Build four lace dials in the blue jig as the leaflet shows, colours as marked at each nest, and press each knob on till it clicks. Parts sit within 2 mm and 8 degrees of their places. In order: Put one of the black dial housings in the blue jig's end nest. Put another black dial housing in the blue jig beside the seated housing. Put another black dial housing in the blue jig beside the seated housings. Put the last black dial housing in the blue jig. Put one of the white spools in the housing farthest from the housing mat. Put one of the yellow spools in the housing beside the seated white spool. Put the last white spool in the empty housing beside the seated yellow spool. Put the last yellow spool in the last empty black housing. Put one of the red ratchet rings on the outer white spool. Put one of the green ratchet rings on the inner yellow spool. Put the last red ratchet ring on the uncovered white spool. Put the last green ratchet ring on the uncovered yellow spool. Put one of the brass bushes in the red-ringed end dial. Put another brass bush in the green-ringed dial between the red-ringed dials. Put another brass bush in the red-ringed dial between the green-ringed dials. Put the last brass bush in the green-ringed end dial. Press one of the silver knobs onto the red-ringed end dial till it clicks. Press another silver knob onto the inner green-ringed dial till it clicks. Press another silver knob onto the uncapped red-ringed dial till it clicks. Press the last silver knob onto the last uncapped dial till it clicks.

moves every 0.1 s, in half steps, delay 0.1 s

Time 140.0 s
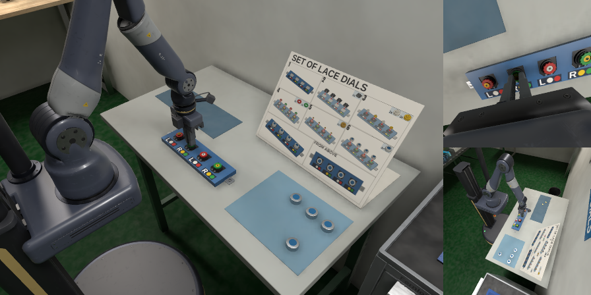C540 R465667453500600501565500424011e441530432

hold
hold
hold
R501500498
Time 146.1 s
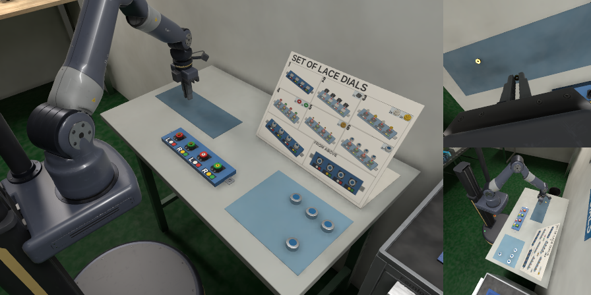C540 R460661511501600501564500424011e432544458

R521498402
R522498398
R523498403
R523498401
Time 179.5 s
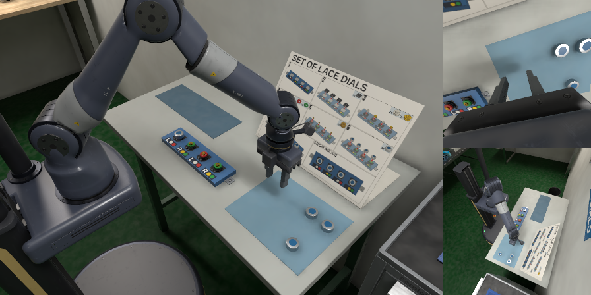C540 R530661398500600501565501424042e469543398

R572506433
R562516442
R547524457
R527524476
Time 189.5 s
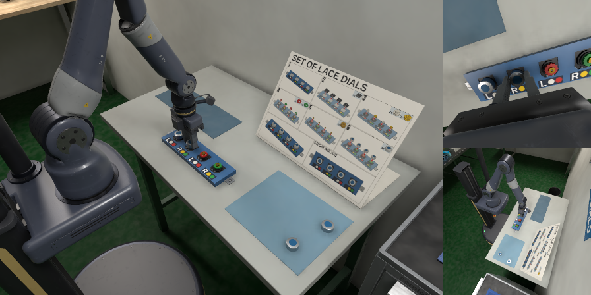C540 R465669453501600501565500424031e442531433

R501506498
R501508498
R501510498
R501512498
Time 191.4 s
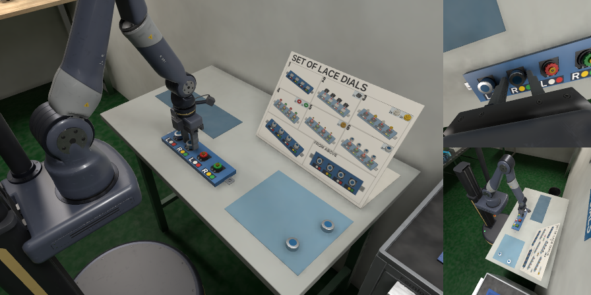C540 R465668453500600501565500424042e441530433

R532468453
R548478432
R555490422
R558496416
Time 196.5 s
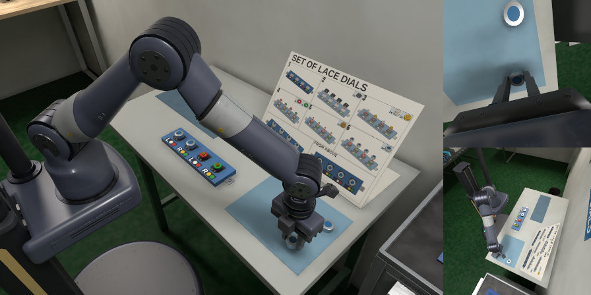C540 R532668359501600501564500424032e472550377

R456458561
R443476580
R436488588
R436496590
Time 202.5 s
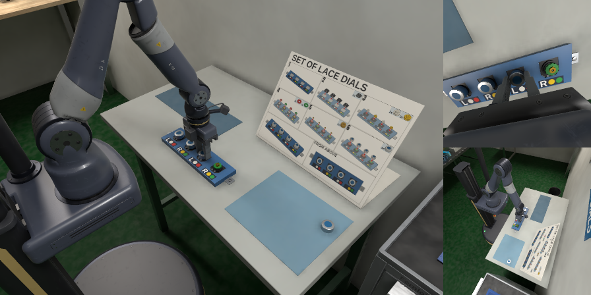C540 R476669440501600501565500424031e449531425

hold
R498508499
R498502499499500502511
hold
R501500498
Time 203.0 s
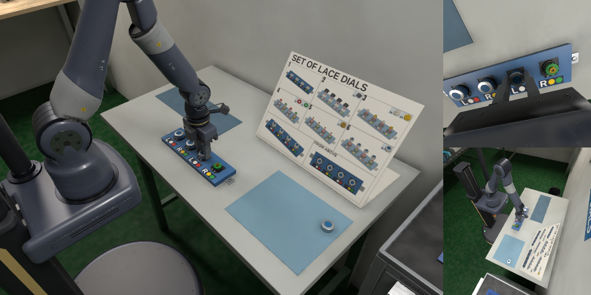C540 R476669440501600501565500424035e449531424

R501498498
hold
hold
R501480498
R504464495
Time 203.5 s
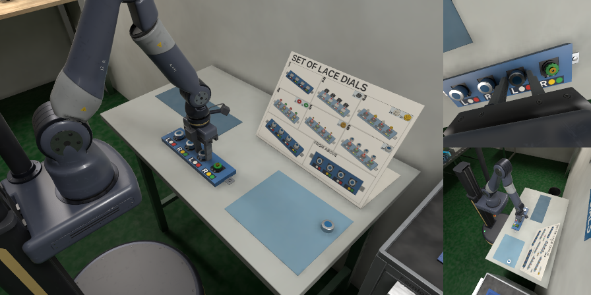C540 R476669440500600501565500424042e449531424

R522462479
R544470460
R563480445
R574490435
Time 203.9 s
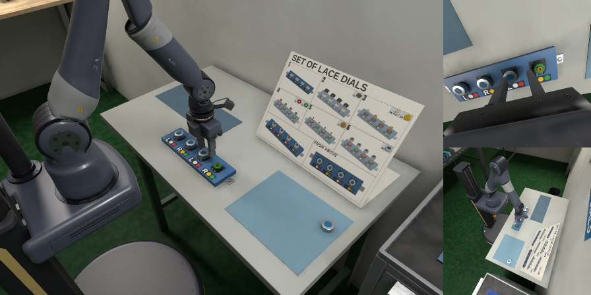C540 R482661434500600501565500424042e447528417

R581496431
R579498432
R579500432
R579500432
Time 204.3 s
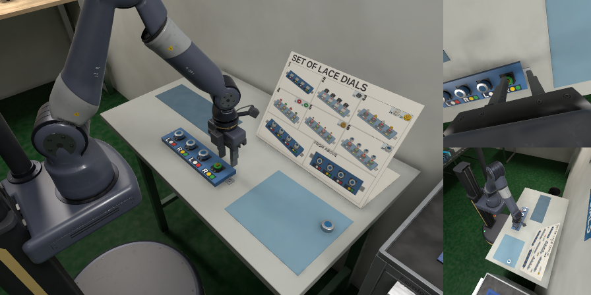C540 R498661421500600501565501424042e453530410

R579500431
R577500430501500498500
R577500432
R579498431
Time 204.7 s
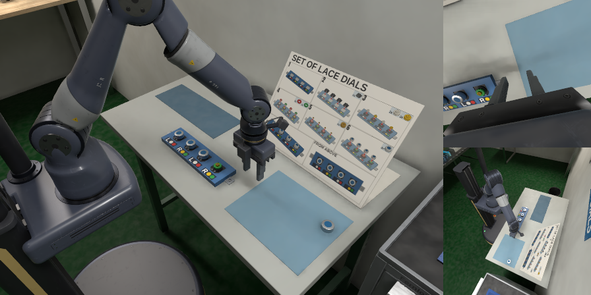C540 R517661404500600501565501424042e464538400

R579498432
R579498432
R579500432
R579500432
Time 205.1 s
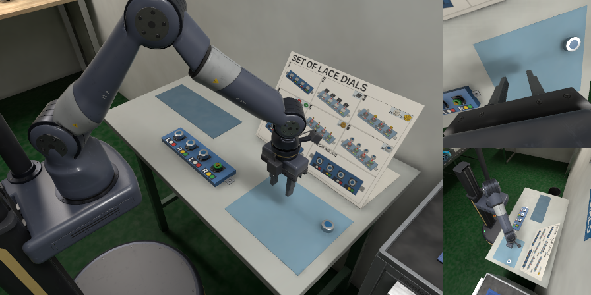C540 R532661391500600501565501424042e470544394

R577502432
R576506434
R565516443
R549524457
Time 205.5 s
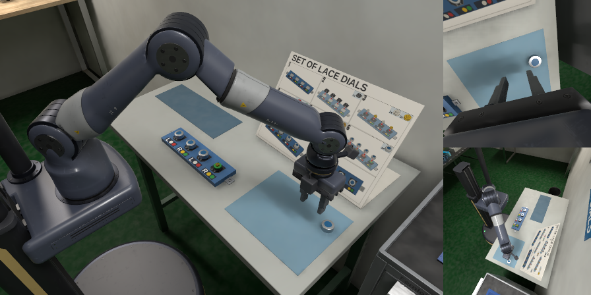C540 R549661376500600501564501423042e479557386

R527524476
R511520491
R502512499
hold
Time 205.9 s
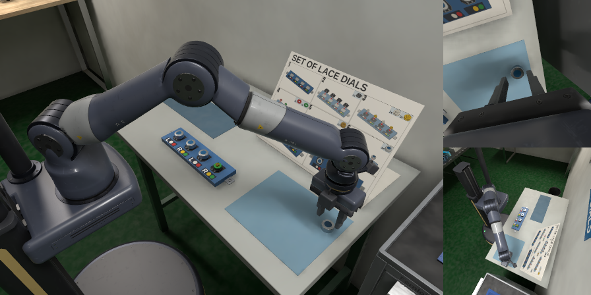C540 R557667370500600501564501423042e484567383

R498498499
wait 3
R498498501
R497496503
hold
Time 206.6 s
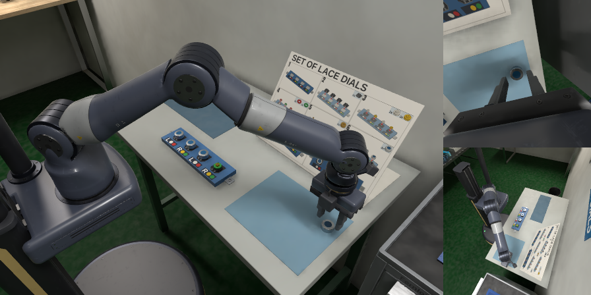C540 R557667370501600501564500423042e484567383

hold
hold
R496510499
R496522501
R498528501
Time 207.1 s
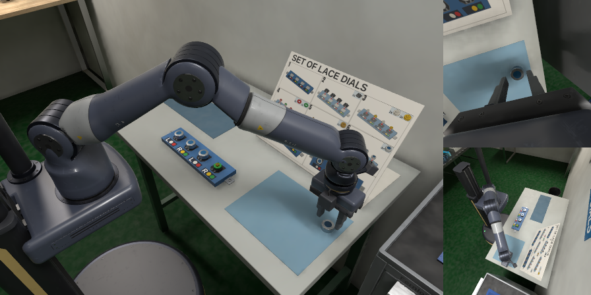C540 R557668370501600501564500423042e484567383

R500524500
R498516499
R498508499
hold
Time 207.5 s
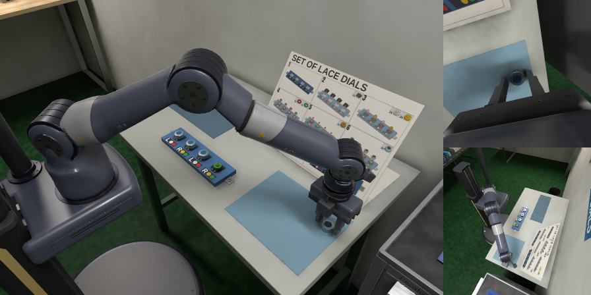C540 R557673370501600501564500423042e485570383

hold
R498498501500500500487
hold
hold
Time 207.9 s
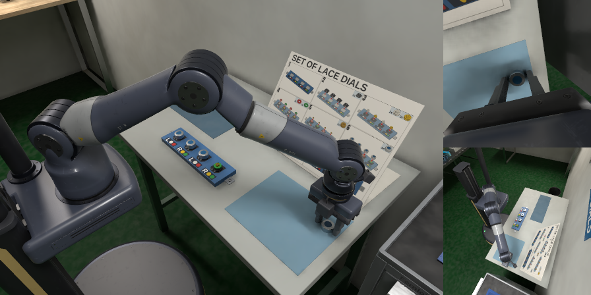C540 R556674370500600501564500423041e485570383

hold
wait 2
R498482499
R498462501
R485448510
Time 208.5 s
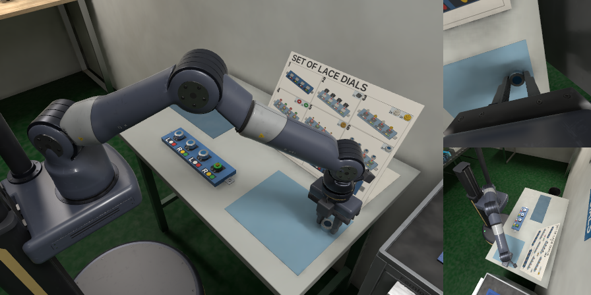C540 R556671370500600501564500423032e484568383

R471446521
R450456538
R431470554
R423484562
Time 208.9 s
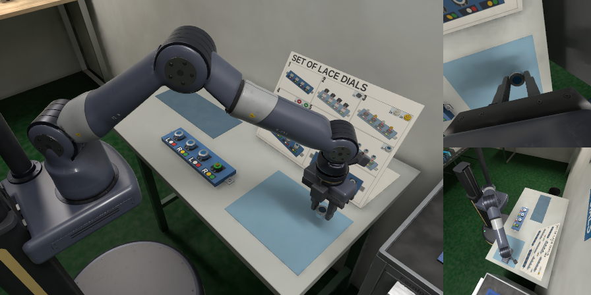C540 R549662376501600501564500424032e477554387

R420494563
R419498561
R419498561
R420498563
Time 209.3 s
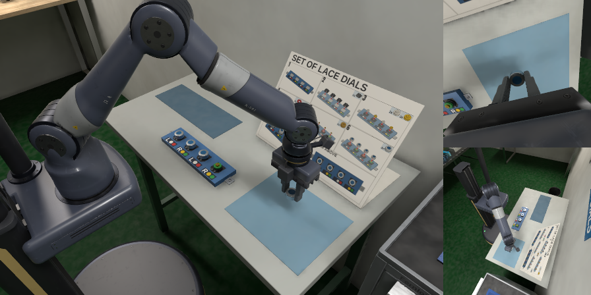C540 R534660388501600501564500424032e470545393

R420500563
R421500559
R421498561
R421498561
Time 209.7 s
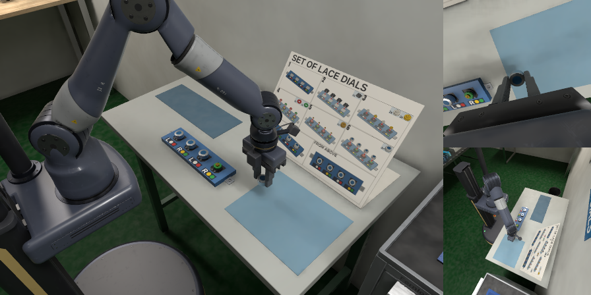C540 R517661402501600501565500424032e462536400

R421500561
R421500561
R423500560
R431502554
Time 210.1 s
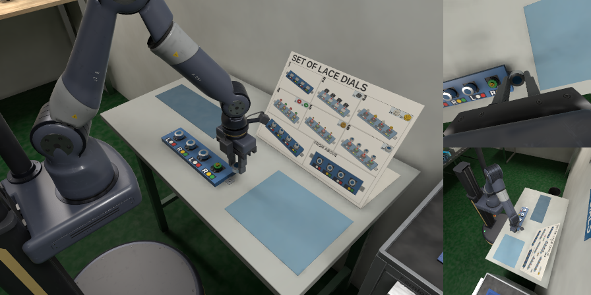C540 R500660416501600501565500424032e454530407

R447504541
R463508527
R479508515
R490504506
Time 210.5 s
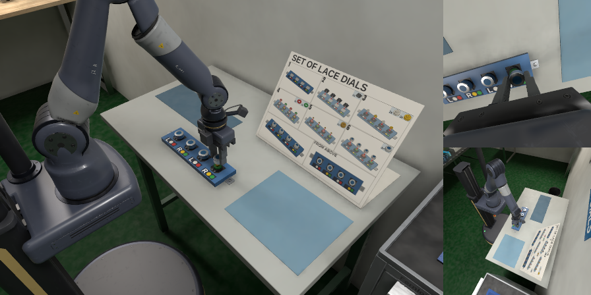C540 R487662426501600501565500424032e449528413

R498500501
hold
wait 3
R501500498
hold
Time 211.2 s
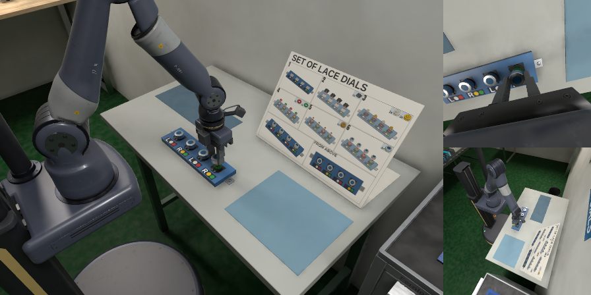C540 R487662426501600501565500424032e449528413

hold
R500500500
hold
R500502500500500500490
R501508498500500500490
R501516498500500500490
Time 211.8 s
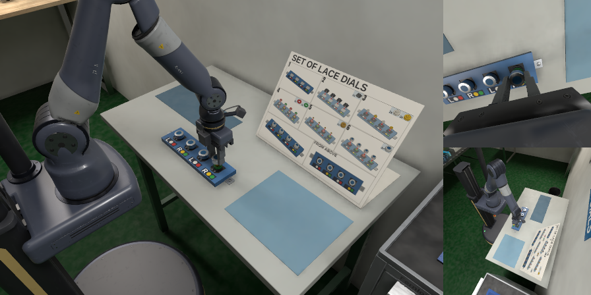C540 R487663426501600501565500424032e450529414

R501520498
R501516498
R498512499
R498508499
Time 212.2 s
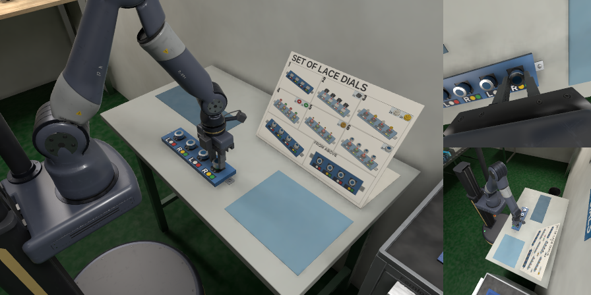C540 R487667426501600501565500424031e453531414

R500504500
R501502498
hold
R498500499
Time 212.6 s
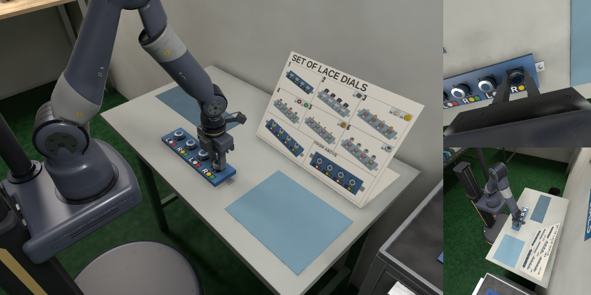C540 R487668426501600501565500424031e454532415

hold
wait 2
R498502499
hold
R500504500
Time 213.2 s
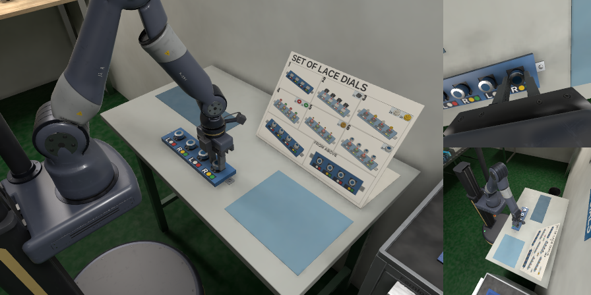C540 R487668426501600501565500424031e454532415

R500504500
R500504500
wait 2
R498504499
R500506500
R500510500
R500512500
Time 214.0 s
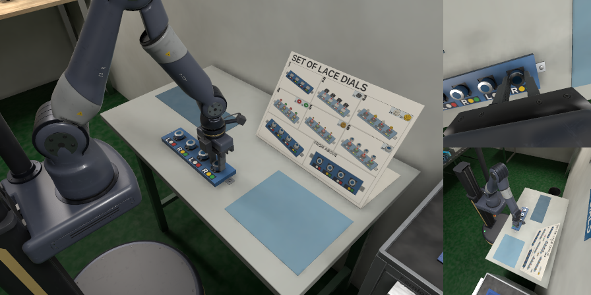C540 R487669426501600501565500424031e455532415

R500514500
hold
R500514500
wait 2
R500508500
R500502500500500500511
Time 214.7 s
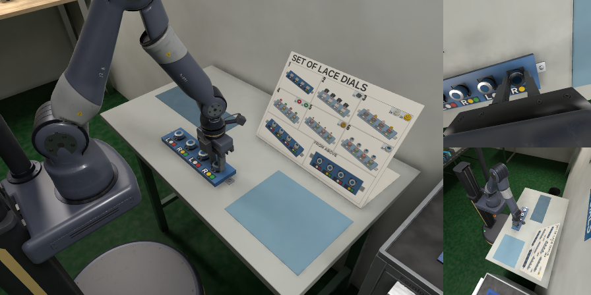C540 R487669426501600501565500424031e455533415

hold
hold
hold
hold
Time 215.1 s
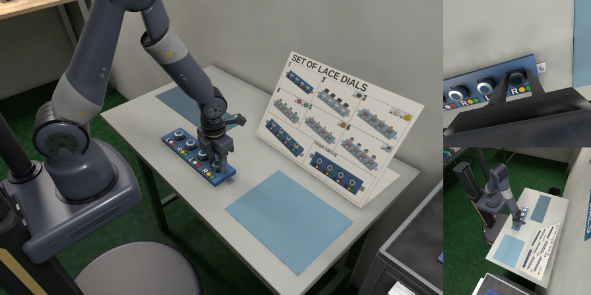C540 R487669426501600501565500424042e455533415

hold
R498478499
R498458499
R498440499
R496428499500500500538
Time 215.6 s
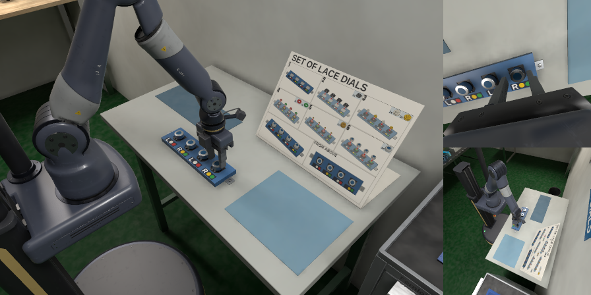C540 R487664426501600501565500424042e451530414

R487410501
R472410503
R453438506
R442474507499500502500
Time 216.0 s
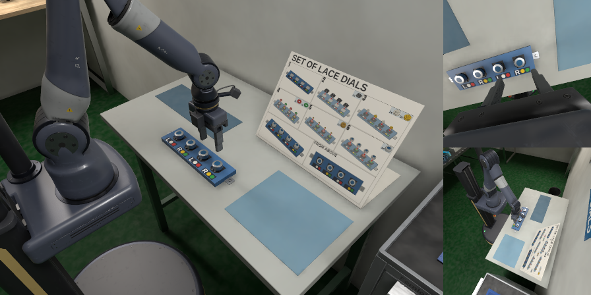C540 R483645427502600501565500424066e435520409

R453492506
R470498502
R485500500
hold
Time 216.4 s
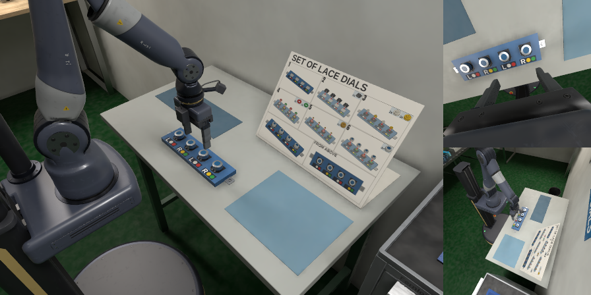C540 R474644428501600501565500424080e427517408

R500500500
hold
hold
hold
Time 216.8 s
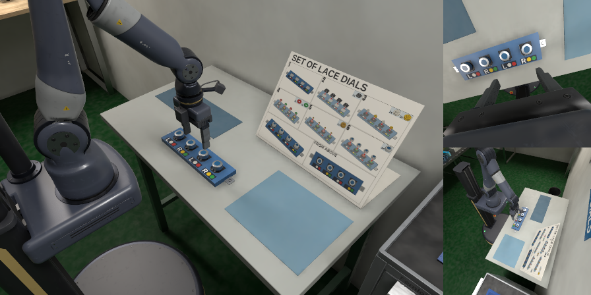C540 R474644428501600501565500424080e426517408

hold
hold
hold
hold
